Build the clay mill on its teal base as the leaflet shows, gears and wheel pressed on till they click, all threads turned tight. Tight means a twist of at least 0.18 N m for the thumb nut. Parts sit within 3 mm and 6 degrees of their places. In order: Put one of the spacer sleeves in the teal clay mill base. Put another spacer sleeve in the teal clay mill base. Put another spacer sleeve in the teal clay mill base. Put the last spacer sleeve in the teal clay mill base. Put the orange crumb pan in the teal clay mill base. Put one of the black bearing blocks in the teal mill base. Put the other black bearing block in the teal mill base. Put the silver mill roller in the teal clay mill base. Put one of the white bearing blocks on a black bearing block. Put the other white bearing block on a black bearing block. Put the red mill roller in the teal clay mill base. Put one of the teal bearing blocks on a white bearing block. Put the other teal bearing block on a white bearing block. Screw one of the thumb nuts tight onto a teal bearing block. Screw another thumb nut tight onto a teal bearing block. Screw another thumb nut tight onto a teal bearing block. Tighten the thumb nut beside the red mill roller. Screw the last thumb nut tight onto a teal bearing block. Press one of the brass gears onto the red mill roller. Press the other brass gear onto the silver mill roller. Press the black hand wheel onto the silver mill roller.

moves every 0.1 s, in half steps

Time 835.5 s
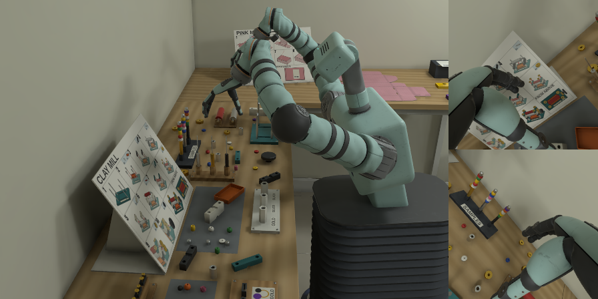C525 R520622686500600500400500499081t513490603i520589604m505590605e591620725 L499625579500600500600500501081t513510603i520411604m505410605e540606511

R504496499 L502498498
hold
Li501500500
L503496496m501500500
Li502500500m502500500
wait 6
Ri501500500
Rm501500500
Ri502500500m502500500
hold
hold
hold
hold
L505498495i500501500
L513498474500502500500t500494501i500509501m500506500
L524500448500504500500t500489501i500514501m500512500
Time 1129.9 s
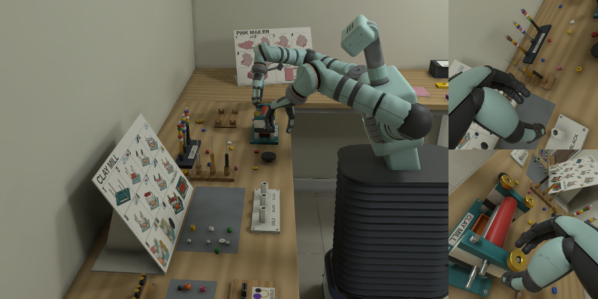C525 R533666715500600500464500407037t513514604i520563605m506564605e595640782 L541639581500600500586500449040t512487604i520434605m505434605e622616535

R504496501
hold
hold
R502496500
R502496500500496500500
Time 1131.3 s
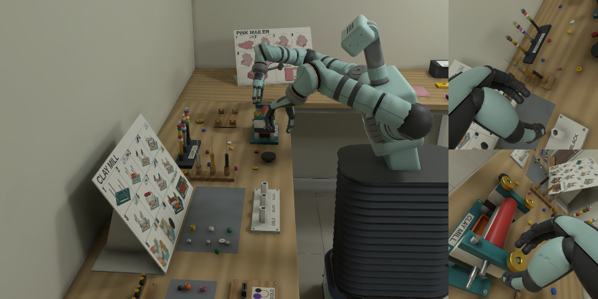C525 R534665715500600500465500406035t513515604i520562605m506563605e595640782 L541639581500600500586500449040t512487604i520434605m505434605e622616535

Rt500512500i500489500m500488500
Rt500506499i499498499m500498499
Rt501513497i499495499m499495498
Rt502522492i498491497m499491495
Rt503524492i499489497m499489496
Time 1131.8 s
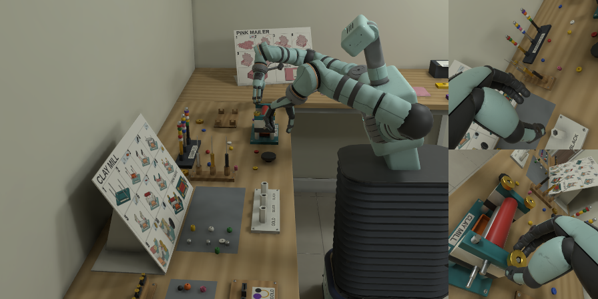C525 R534665716500600500465500406020t513523604i520555605m505556604e595640782 L541639581500600500586500449040t512487604i520434605m505434605e622616535

Rt503524491i499488496m500488495
Rm500488496
hold
Rt503524491
R502498500500504500500
R502498500500524500500
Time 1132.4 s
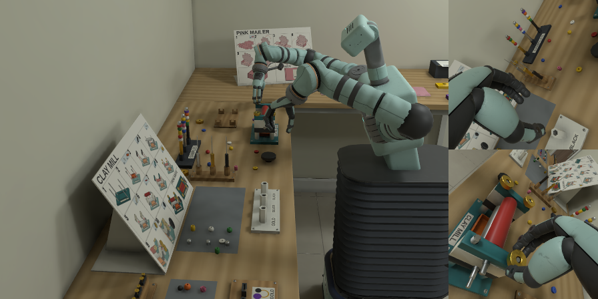C525 R534665716500600500462500408019t513523604i521555605m506556605e595640782 L541639581500600500586500449040t512487604i520434605m505434605e622616535

R502498498500548500500
R502498500500562500500
R500496502500566500500
R500498502500568500500
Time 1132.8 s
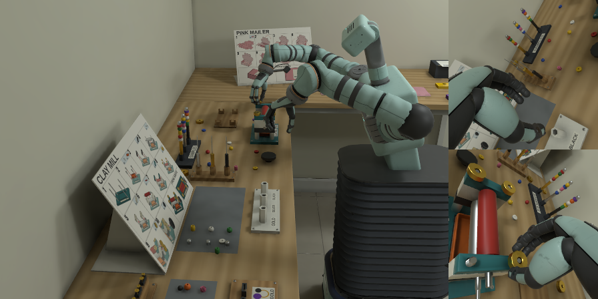C525 R534665715500600500425500434018t508524603i521553604m506557605e599636784 L541639581500600500586500449040t512487604i520434605m505434605e622617535

R500498502500566500500t508524491i497491497m499487495
R499496504500546500500
Rt512524491
R502496502
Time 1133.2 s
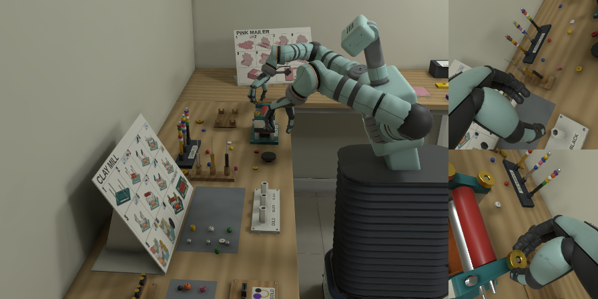C525 R533665716500600500410500456018t507524603i520555605m506556605e600632784 L541639581500600500586500449040t512487604i520434605m505434605e622617535

Rt513524491i498488496
hold
hold
R504496499500516500500t514526489i497487495m498487494
R504496499500532500500t514528488i497486495
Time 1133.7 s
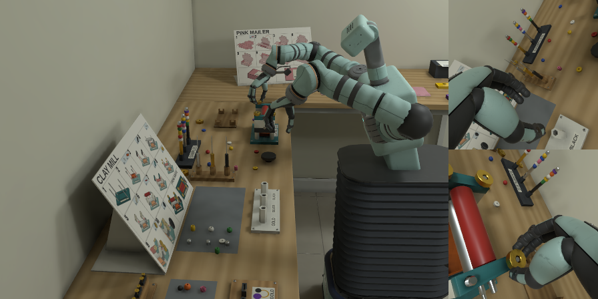C525 R533665716500600500408500460018t508524603i521555605m506555605e600632784 L541639581500600500586500449040t512487604i520434605m505434605e622616535

R504496499500538500500
R505496497500538502500t515527488i497484494m500489495
R503496496500534500500
R503496496500532500500
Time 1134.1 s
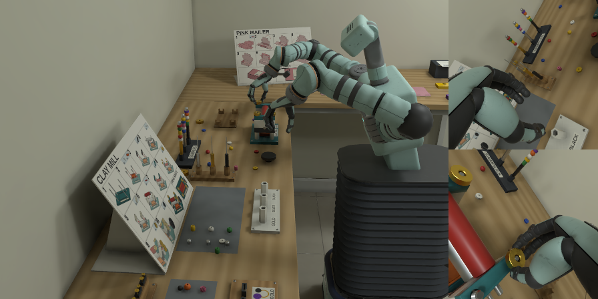C525 R533665716500600500401500485016t507525603i522555605m505554604e598629782 L541639581500600500586500449040t512487604i520434605m505434605e622616535

R503496494500532500500
R503496493500530500500t517527488i496483494m500491497
R503496493500518500500
hold
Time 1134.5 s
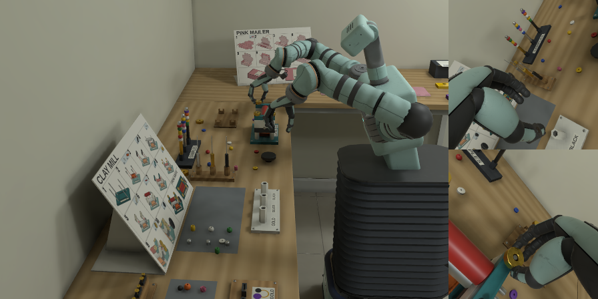C525 R533665717500600499400500504014t507526603i522555605m505551603e596627780 L541639582500600499586500449040t512487604i520434605m505434605e622616535

R504496491t518527487i495482493m500494497
hold
Rt515520492i497485495m500495498
R504494489t505507499i501494499m500499500
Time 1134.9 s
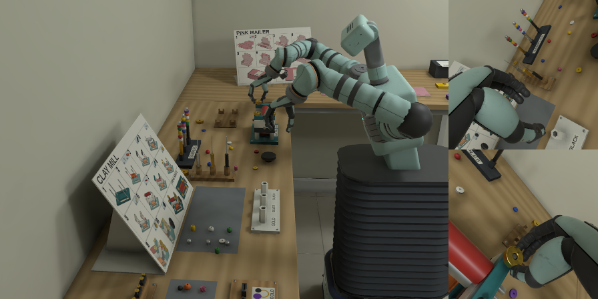C525 R533665717500600499400500504014t508527603i518556605m505550603e596627780 L541639582500600499586500449040t512487604i520434605m505434605e622616535

Rt499499500i503500500m500501501
R504494489t499499500i501501500m500502500
R504492491t501498500i502502500m500502500
Rt502498500i501502500m500502500
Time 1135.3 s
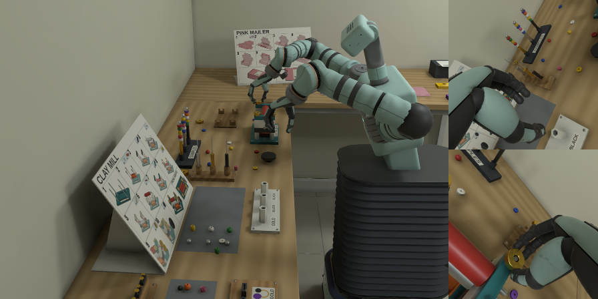C525 R533665716500600500400500505020t506524603i521558605m505555604e595627780 L541639581500600500586500449040t512487604i520434605m505434605e622616535

R503492494t503494500i501505500m500504500
R503484496t505491501i499506500m501508500
R503472496500498500500t506492501i499504500m501509500
R507462487500486500500t504496501i499501500m501506501
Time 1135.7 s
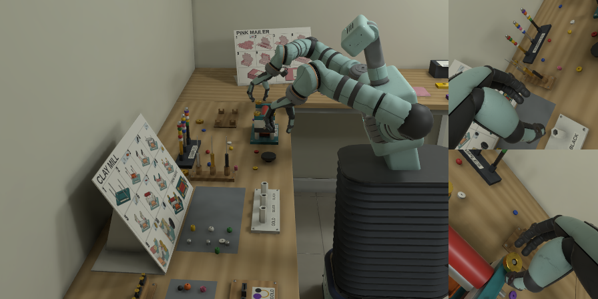C525 R534662715500600500400500504035t511516604i521564605m505562605e595626779 L541639581500600500586500449040t512487604i520434605m505434605e622616535

R513460474500474500500i499500500m500501501
R518470459500468500500m500499500
R521482443500464500500t500501500
R522492437500462500500
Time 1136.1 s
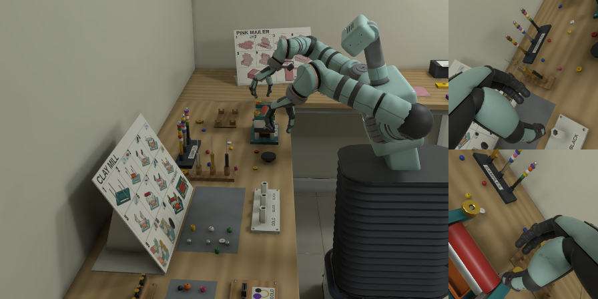C525 R537656706500600500402500481036t512515604i520564605m505564605e593624777 L541639581500600500586500449040t512487604i520434605m505434605e622616535

R524496437500464500500
R524500439500464500500
R524500437498464500500
R524504437498464500500
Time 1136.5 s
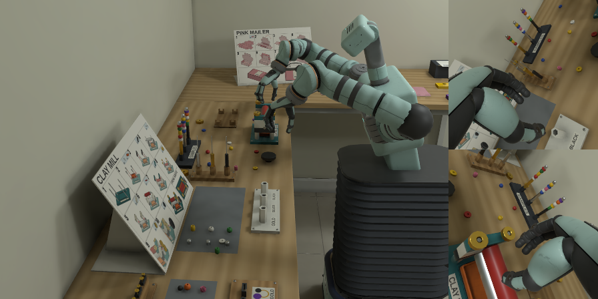C525 R541656692500600500411500455036t512515604i520564605m505563605e586626772 L541639581500600500586500449040t512487604i520434605m505434605e622616535

R521508441500464500500
R516516458500470500500
R511520476498478500500
R508512489
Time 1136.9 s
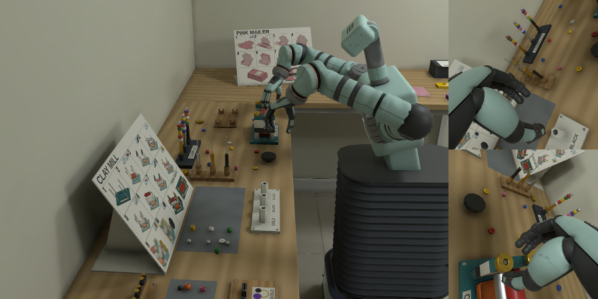C525 R544660682500600500423500436036t512515604i520564605m505563605e581630768 L541639581500600500586500449040t512487604i520434605m505434605e622616535

hold
hold
hold
hold
hold
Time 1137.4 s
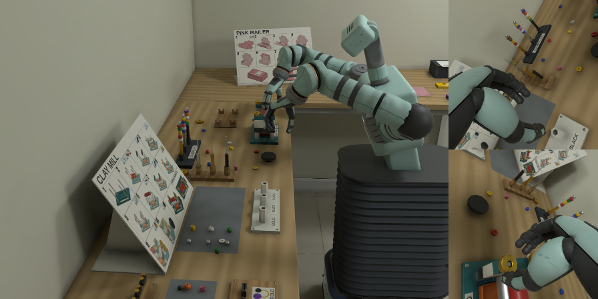C525 R545660682500600500424500435036t512515604i520564605m505563605e581631767 L541639581500600500586500449040t512487604i520434605m505434605e622616535

R501498504
hold
R502496502
hold
hold
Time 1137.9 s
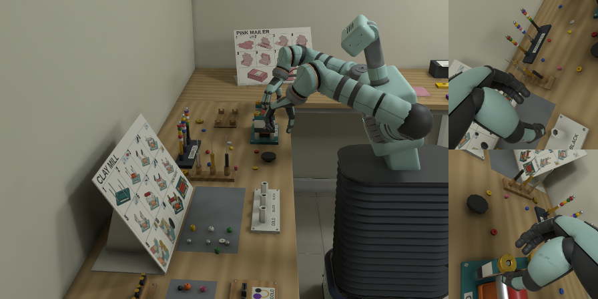C525 R545660682500600500424500435036t512515604i520564605m505563605e581631768 L541639581500600500586500449040t512487604i520434605m505434605e622616535

R504510501500498500500
R504524501
R502524500
R502516500500500502500
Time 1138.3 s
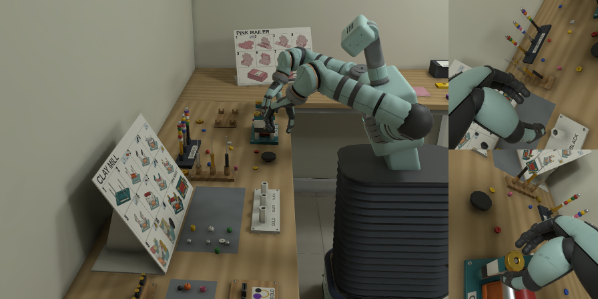C525 R545665682500600500424500435036t512515604i520564605m505563605e581634768 L541639581500600500586500449040t512487604i520434605m505434605e622616535

hold
hold
hold
R502498502500484500500
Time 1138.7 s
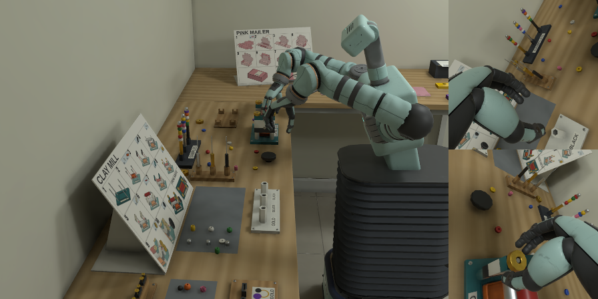C525 R545665682499600500425500433036t512515604i520564605m505563605e581634768 L541639581500600500586500449040t512487604i520434605m505434605e622616535

R502498502500468498500
R502498502500462498500
R502498502500458500500
R502496500500444500500
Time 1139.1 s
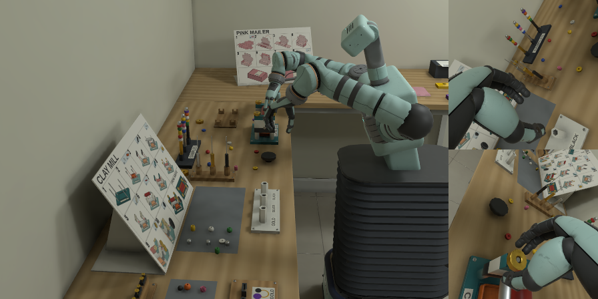C525 R545665682500600500450500414036t512515604i520564605m505563605e581639769 L541639581500600500586500449040t512487604i520434605m505434605e622616535

R502496500500436500500
hold
R502498502500498502500
R504498501500508500500
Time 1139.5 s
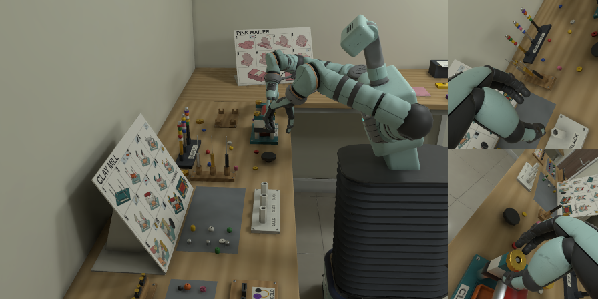C525 R544665682500600500468500405036t512515604i520564605m506563605e580642768 L541639581500600500586500449040t512487604i520434605m505434605e622616535

R504496501500504500500
hold
R502498502
hold
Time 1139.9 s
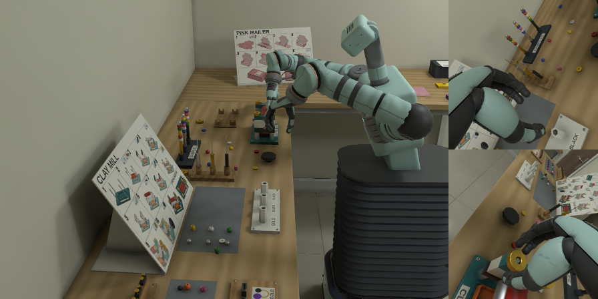C525 R545665682500600500467500406036t512515604i520564605m506563605e580642768 L541639581500600500586500449040t512487604i520434605m505434605e622616535

hold
Rt500505500i500494500m500495500
Rt500511500i500488500m500489500
Rt500504500i500498500m500499500
Rt501512497i499495498m500495498
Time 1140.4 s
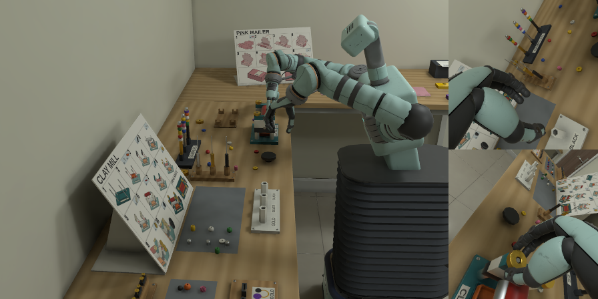C525 R545665682500600500467500406023t512521605i520556606m506557605e580642768 L541639581500600500586500449040t512487604i520434605m505434605e622616535

Rt502520493i498492497m499492496
Rt503526490i498488496m499488496
Rt502524491m499490497
Rt502524491i499488497m500490497
Rm500490496
hold
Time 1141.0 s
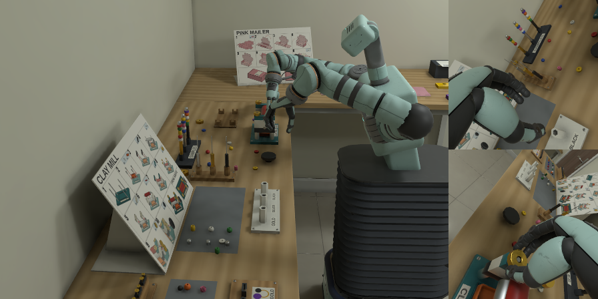C525 R545665682500600500467500406019t513523604i520555605m505556604e580642768 L541639581500600500586500449040t512487604i520434605m505434605e622616535

hold
R500496500500528500500
R500496500500556500500
R502496500500566502500
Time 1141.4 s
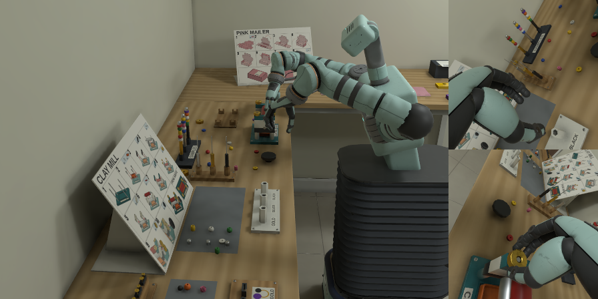C525 R545665682501600500444500417019t510524604i521554605m505556604e581639769 L541639581500600500586500449040t512487604i520434605m505434605e622616535

R502496500500568502500
R500496500500568500500
R500496502500562500500t510524491m500489496
R500496502500538500500
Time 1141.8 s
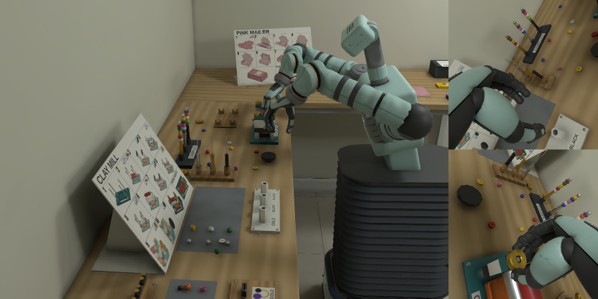C525 R544666682500600500413500451017t505525603i521554605m505554604e581629767 L541639581500600500586500449040t512487604i520434605m505434605e622617535

R502496500500514500500t513523491i497489496
hold
Rt515524491
R504496499500504500500t515525490i497487495
R505496497500516500500t515527489i497486495m499490496
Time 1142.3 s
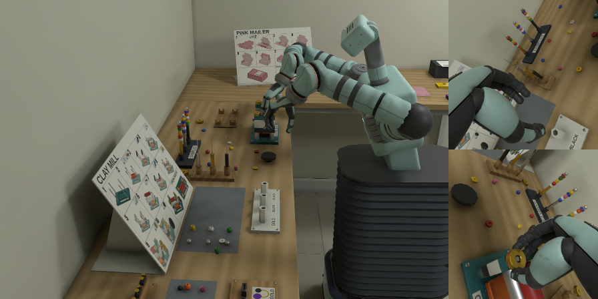C525 R544665682500600500411500454017t506525603i521555605m505554604e580628766 L541639581500600500586500449040t512487604i520434605m505434605e622616535

R505496495500530500500t516527489
R505496495500536500500t517527488
R505496493500536500500
R506496491500534500500t518527488i497485494
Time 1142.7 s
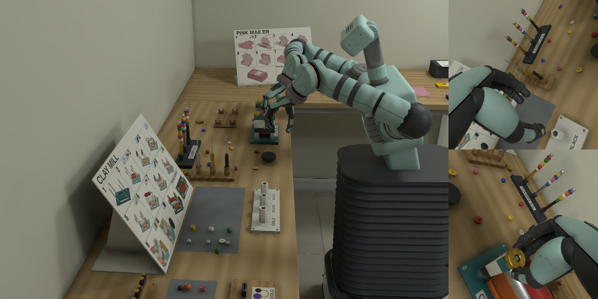C525 R544666682500600500403500477015t505526603i521555605m504552603e579623762 L541639582500600499586500449040t512487604i520434605m505434605e622616535

R506496491500532500500
R504496491500532500500
R504496491502530500500t521526488i496484494
R504494491502520500500
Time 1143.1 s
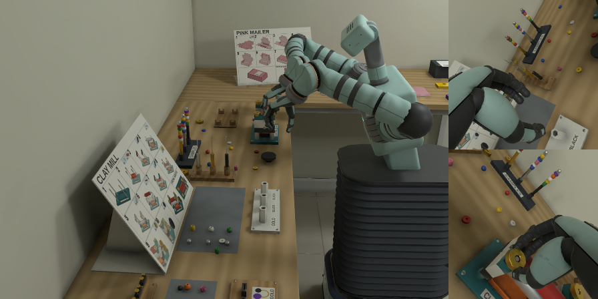C525 R544666682500600500400500499015t505526603i520555605m504552603e578617756 L541639582500600499586500449040t512487604i520434605m505434605e622616535

hold
Rt521527487i498485494
hold
R503496496500500500500
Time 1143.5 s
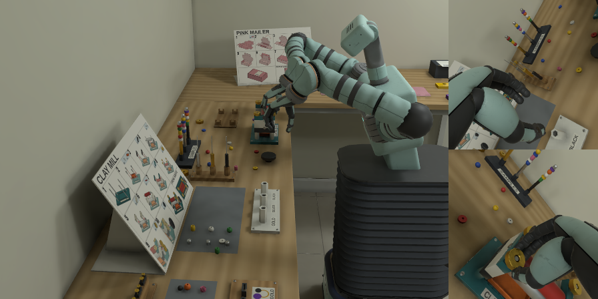C525 R544665682499600501400499502015t505526603i519555605m504552603e578616755 L541639582500600499586500449040t512487604i520434605m505434605e622616535

hold
Ri498483494m500495498
hold
hold
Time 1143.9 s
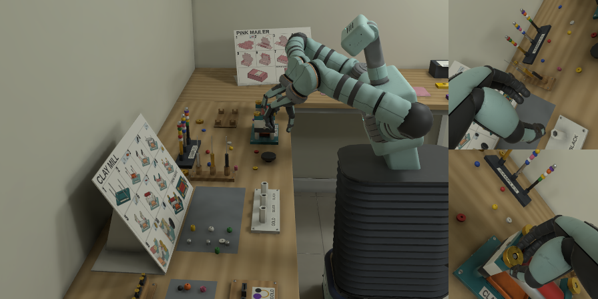C525 R545666683499600501400499502013t509527603i518556605m504549602e578616756 L541639582500600499586500449040t512487604i520434605m505434605e622616535

hold
Rt514520492i499487495m500498499
Rt505507499i500495499m500499500
Rt500499500i500501500m500501500
Rt501499500
Rt502499500i500502500m500502500
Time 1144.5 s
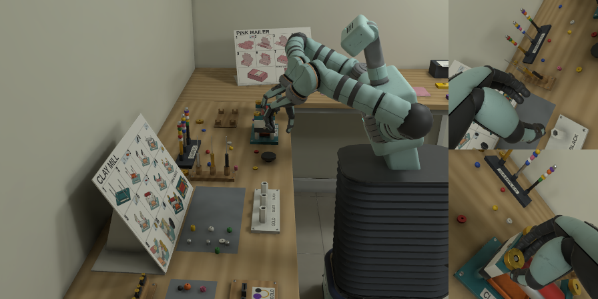C525 R544665683499600501400499502018t506523603i518557605m504551603e578616756 L541639581500600500586500449040t512487604i520434605m505434605e622616535

Rt503499500i500503500m500502500
Rt504495500i500506500m500506500
Rt506492500i501507500m501510501
Rt507492501i501504501m501511502
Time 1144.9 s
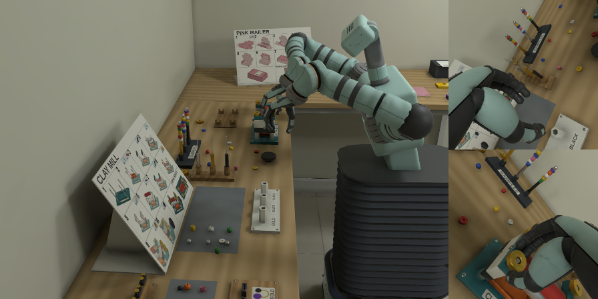C525 R544665682499600501400499502032t510517603i519564605m504560604e578616755 L541639581500600500586500449040t512487604i520434605m505434605e622616535

Rt504496501i501501501m502507502
R502498502500498500500t501499501i501499500m501502501
R502498500498490498500
R505496497498482498500
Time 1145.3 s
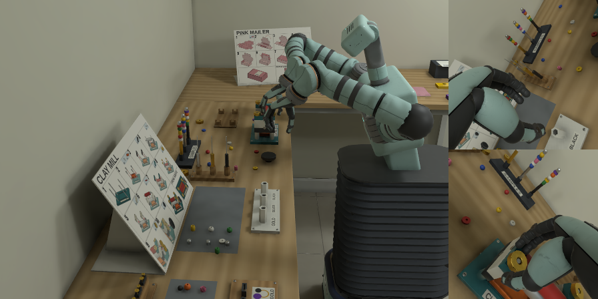C525 R544665681501600500400501497037t513514605i520563605m505564605e578617756 L541639581500600500586500449040t512487604i520434605m505434605e622616535

R504496499500478500500
R502498500500476502500
R502498502500476500500
R503498505500476500500
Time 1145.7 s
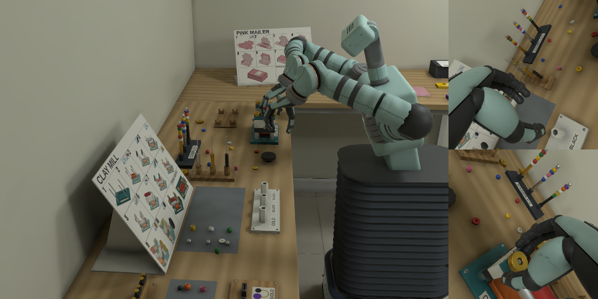C525 R545665681500600501402500479036t513514605i520563605m505564605e579621760 L541639581500600500586500449040t512487604i520434605m505434605e622616535

R503496505500476500500
R502496502500476500500
R502498502498476500500
R502498502498476500500
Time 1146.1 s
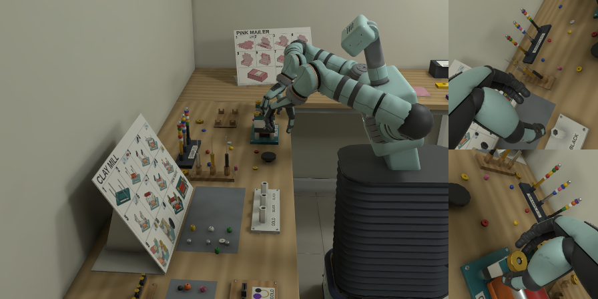C525 R545665681500600500408500461036t513514605i520563605m505564605e580625764 L541639581500600500586500449040t512487604i520434605m505434605e622616535

R502498502500476500500
R504498503500476500500
R504496503500476500500
R504498503500476500500
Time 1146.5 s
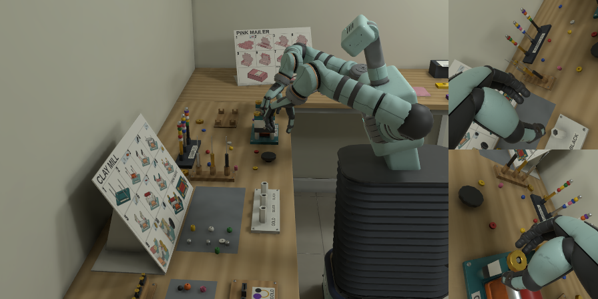C525 R545665682500600501416500445036t513514605i520563605m505564605e581629767 L541639581500600500586500449040t512487604i520434605m505434605e622616535

R502498502500476500500
R502498502498478500500
R502496502498488500500
R502496502500496500500
